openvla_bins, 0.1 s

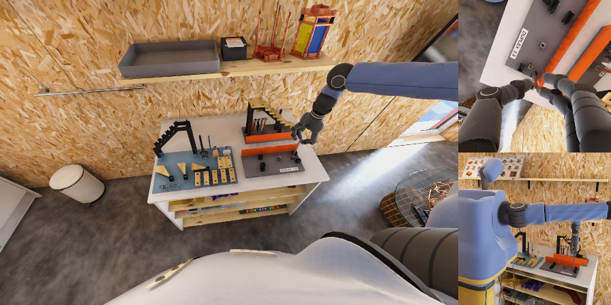R 388 -70 869, -1 53 85, -56 -71 44, 14, tips 0 -15 174, 15 24 178, -15 18 175. Head -9 52. Camera 840, -1 -62 -79

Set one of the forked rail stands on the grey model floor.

128 130 128 128 128 128 0 128 128 128 128 128 128 128 128 128 128 128
